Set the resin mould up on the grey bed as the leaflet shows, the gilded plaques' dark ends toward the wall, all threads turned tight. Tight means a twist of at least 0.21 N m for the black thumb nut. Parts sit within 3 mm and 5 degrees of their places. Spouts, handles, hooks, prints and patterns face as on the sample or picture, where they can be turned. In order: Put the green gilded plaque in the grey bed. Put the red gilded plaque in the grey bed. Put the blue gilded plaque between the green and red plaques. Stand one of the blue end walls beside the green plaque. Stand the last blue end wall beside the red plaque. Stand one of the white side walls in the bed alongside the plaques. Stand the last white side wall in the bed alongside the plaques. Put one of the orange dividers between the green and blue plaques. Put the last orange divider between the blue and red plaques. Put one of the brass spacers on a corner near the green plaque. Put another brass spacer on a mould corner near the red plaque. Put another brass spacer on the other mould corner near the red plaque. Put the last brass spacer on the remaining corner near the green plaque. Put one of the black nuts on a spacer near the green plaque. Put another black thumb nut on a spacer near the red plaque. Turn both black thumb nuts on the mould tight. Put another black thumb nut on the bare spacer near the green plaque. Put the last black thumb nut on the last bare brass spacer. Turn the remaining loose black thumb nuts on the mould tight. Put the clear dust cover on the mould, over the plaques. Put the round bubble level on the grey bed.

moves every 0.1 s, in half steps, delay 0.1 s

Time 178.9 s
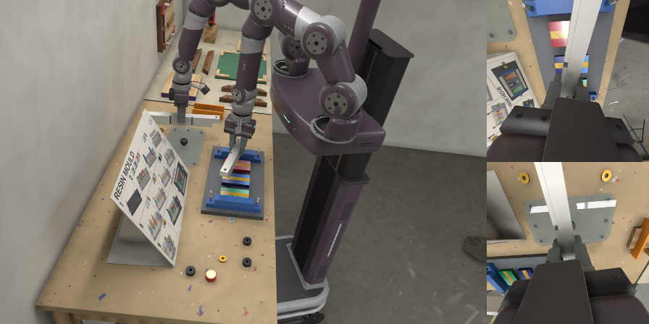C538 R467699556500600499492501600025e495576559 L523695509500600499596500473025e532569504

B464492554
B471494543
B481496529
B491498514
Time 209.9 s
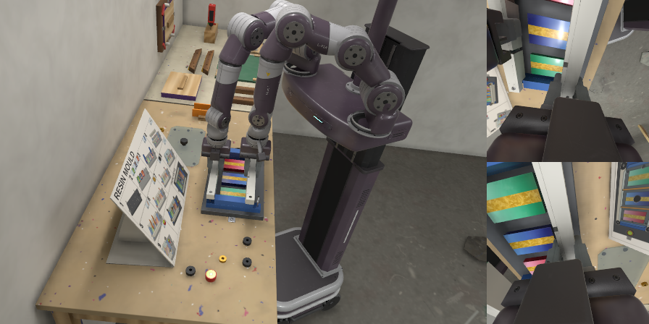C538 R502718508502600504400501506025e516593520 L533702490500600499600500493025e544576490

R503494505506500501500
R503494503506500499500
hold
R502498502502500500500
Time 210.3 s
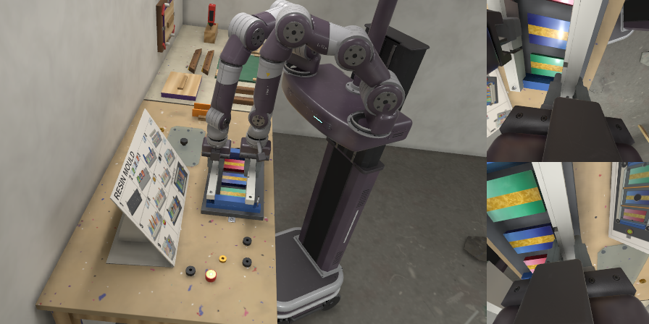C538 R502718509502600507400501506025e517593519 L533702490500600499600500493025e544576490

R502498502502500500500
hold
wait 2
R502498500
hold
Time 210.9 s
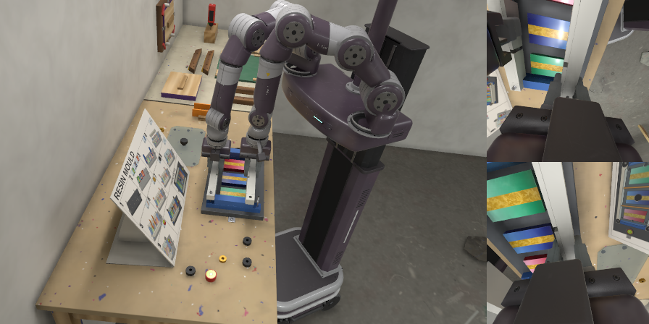C538 R502718509502600508400501506025e517593519 L533702490500600500600500493025e544576490

R502500500
R502502500
R502504500
R502506500
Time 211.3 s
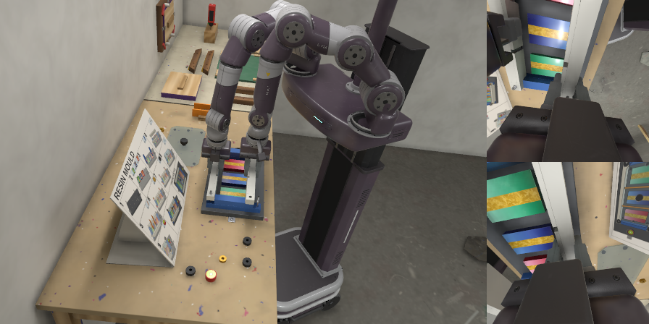C538 R502718509502600508400501506025e517594519 L533702490500600499600500493025e544576490

R502508500
R502508500
R502508500
R502508500
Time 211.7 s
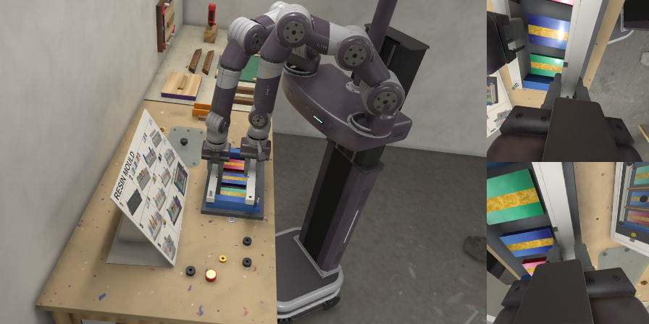C538 R502721509502600508400501506025e517596519 L533702490500600499600500493025e544576490

R502506500
hold
R502496500502500500500
hold
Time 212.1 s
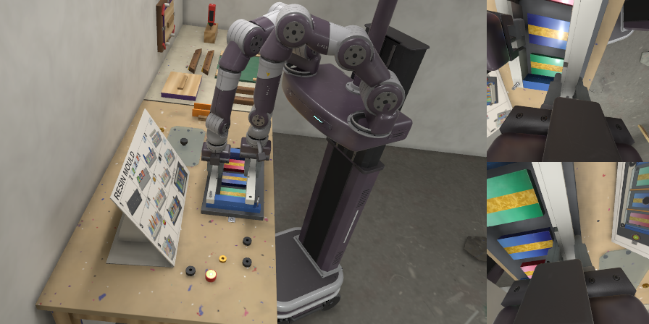C538 R502722509501600507400501506025e516597519 L533702490500600499600500493025e544576490

R502496500
hold
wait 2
R502498500500502500513
hold
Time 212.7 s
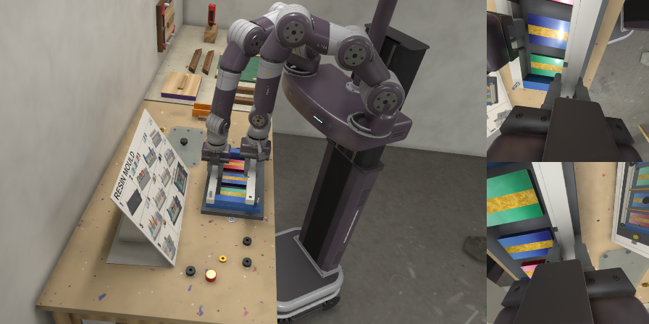C538 R502722509501600507400501506025e517597518 L533702490500600499600500493025e544576490

hold
hold
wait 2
R502496502
R502484502
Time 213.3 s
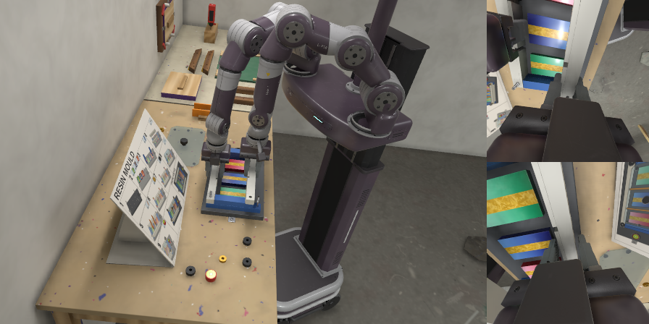C538 R502722509502600507400501507038e517597518 L533702490500600499600500493025e544576490

R502472502 L505496503
R503464505500506500500 L511494515
R501460515500516500500 L518492528
R499456543500528502500 L529496547
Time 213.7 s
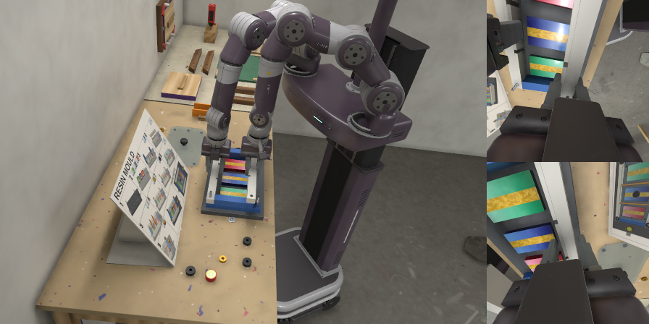C538 R502716509502600507401501510038e517592520 L534701492500600500600500493025e544575491

R495456572499540504500 L536504559500498500500
R493456601499544504500 L536518559
R489460616497544503490 L531528547
R489470620498544502500 L519530525
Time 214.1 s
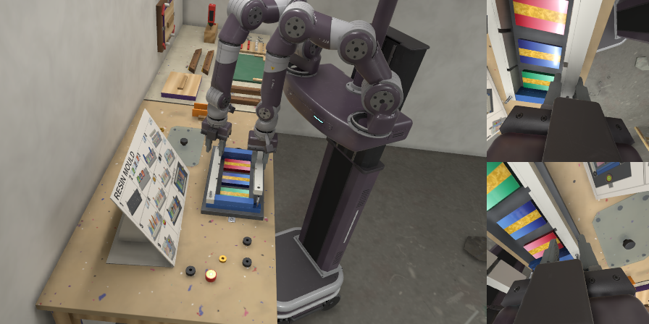C538 R500706527501600505408499538038e515582530 L540704504501600500600499494025e548576500

R490480623498542502500 L509524504
R490494625500540502500 L503512497500500502500
R489504627502538502500 Le522506492
R491508629502540502500 Le522502494
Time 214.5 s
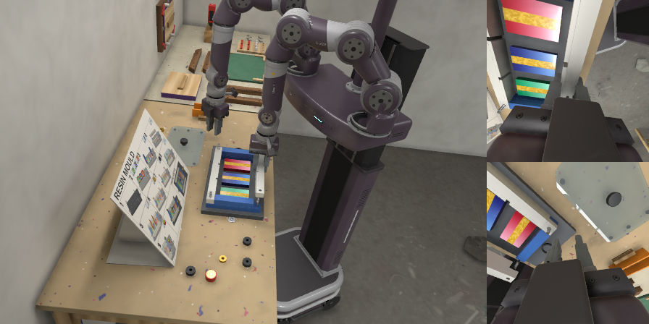C538 R497704553501600502424500565028e510576552 L542708505500600500600500494025e547582504

R489508629502540502500 Le522502494
R491510629502540500500 Le522502494
R489510629502542500500 Le522502494
R487510628502542500500 Le522502494
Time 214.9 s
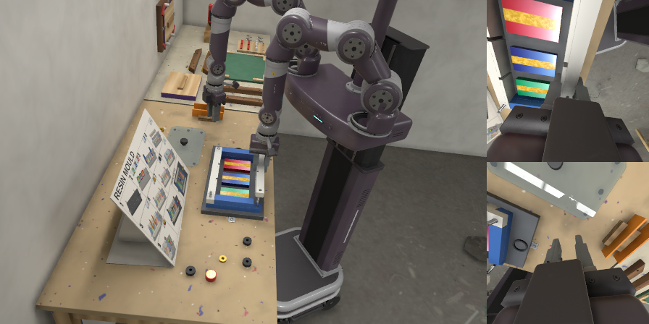C538 R495706581501600501447499585028e507579575 L542708506500600500600500494025e548582504

R487510628500542500500e496516605 Le522504494
R489512629500542502500e505520601 Le522502494
R489514627502542502500 Le522502494
R490514621502542502500 Le522502494
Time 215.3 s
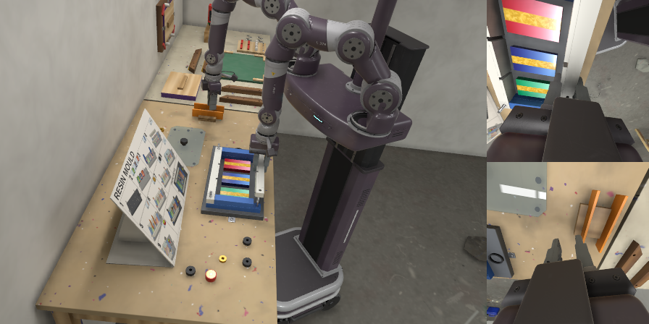C538 R492710608501600500476500597028e506583598 L541708506500600500600500494025e548582503

R493516607502540500500 Le522502494
R495518581502532500500 Le522502494
R497518551502522500500 Le522502494
R499520524502512500500 Le521502496
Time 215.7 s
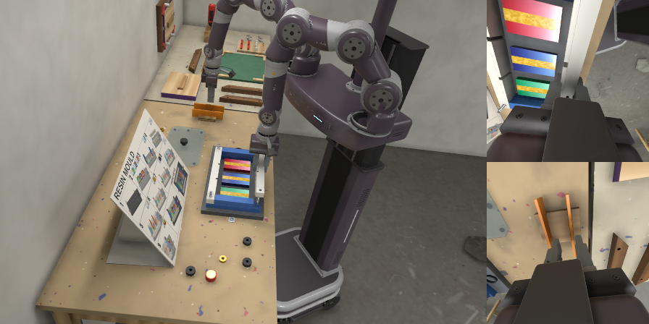C538 R490714629501600500502500600028e511590612 L542708506500600500600500494025e548582503

R501520506 Le523502497
R502510500 Le523502497
Le523502497
Le523502497
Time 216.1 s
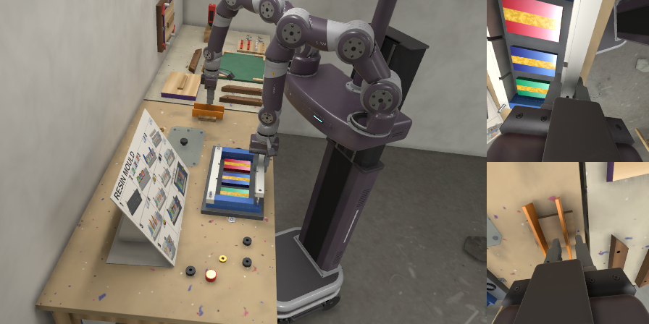C538 R490717631501600500506499600028e511594614 L542708505500600500600500494025e548582503

Le523502497
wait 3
L502500500
L500504500
L500508498
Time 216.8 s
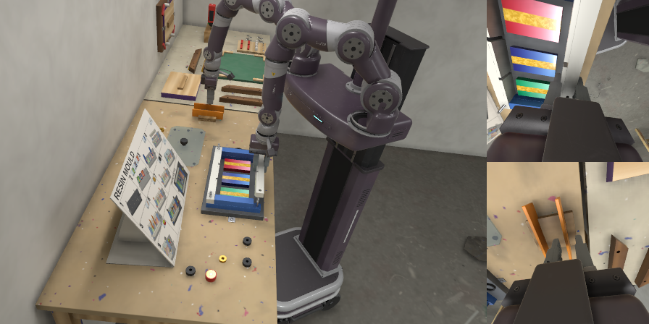C538 R490717631501600501506499600028e511594614 L541709506500600500600500494025e547582503

L502508498500500498500
L502506498
L504504499500500500500
L504504499
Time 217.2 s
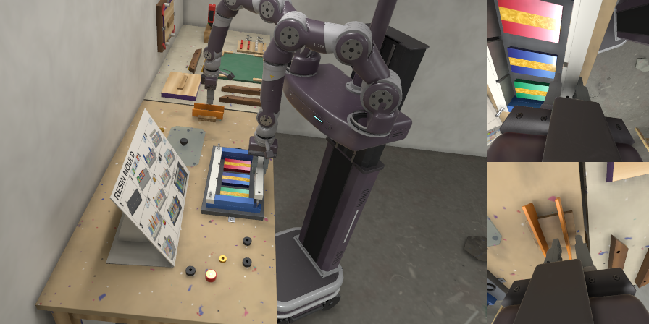C538 R490717631501600501506499600028e511594614 L541711505501600500600499494025e547584504

L504508499
L502508500
L502508500
L502508498
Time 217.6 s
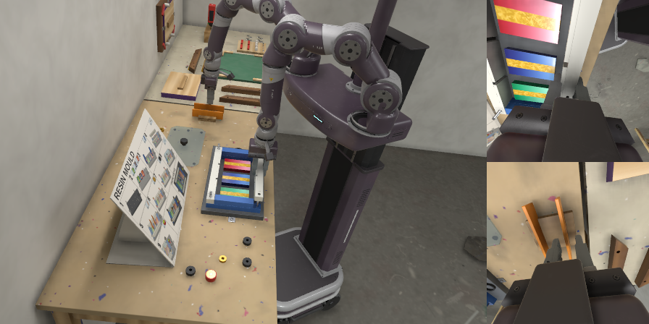C538 R490717631501600501506499600028e511594614 L541713506501600499600499494025e546586504

L502508498
L502508498
L502508498
L502506498
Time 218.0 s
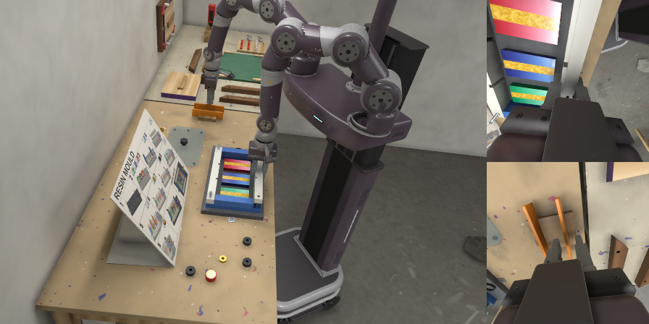C538 R490717631501600501506499600028e511594614 L541715505501600500600499494025e545588504

L502504500
L502504500
L502506498
L502508498
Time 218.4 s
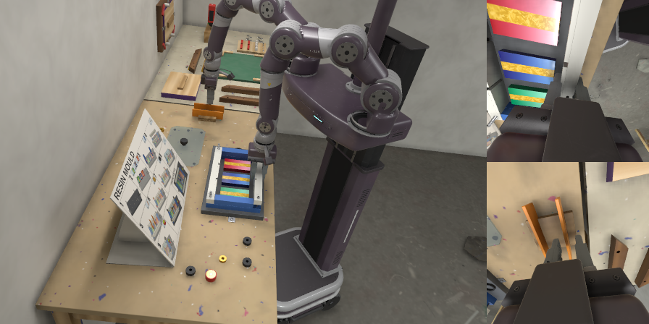C538 R490717631501600501506499600028e511594614 L541717505501600500600499494025e545590504

L504508499
L504508499
L502508498
L502508500
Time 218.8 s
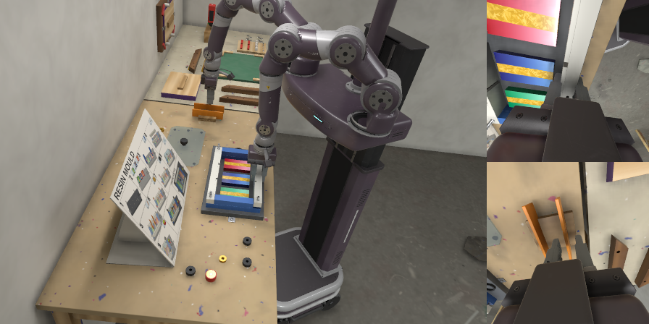C538 R490717631501600501506499600028e511594614 L541720505501600500600499494025e544593504

L502508500
L502504498
L502500498
L502498500
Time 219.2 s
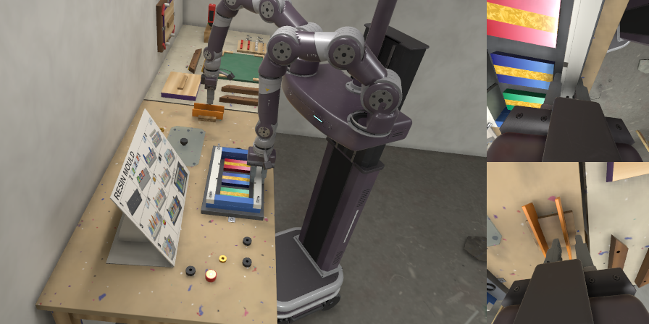C538 R490717631501600501506499600028e511594614 L541721505501600500600499494025e543595504

hold
hold
hold
hold
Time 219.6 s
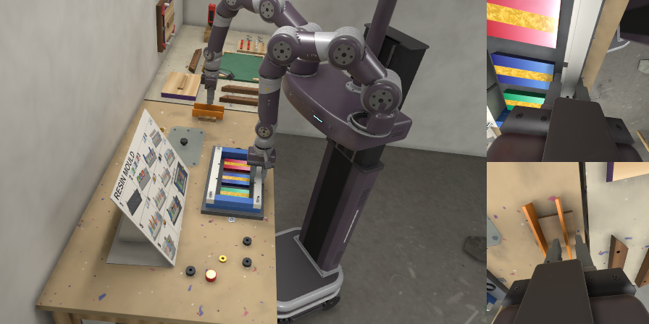C538 R490717631501600501506499600028e511594614 L541721506501600500600499494025e544595505

hold
R499506496 L504498499500500500513
R493516492500500502500
R495528493 L502498498
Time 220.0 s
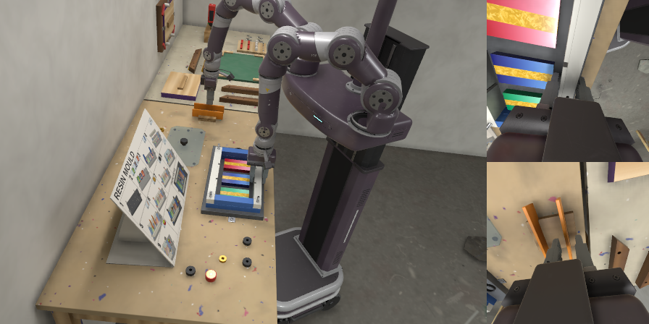C538 R490719630501600500506500600028e510594614 L541721506501600500600499494038e544595505

R498532498
R502530498 L502486498
R502520498500500500472 L502472498
R502508500 L503464495
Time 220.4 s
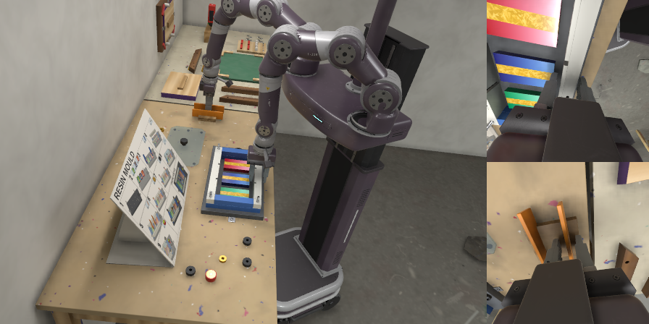C538 R489725630500600500506500600027e509601614 L541719505501600500600499494038e544593504

L501458484500498500500
L499456457500494500500
R502500498 L495458429500490500500
L494462403500488500500
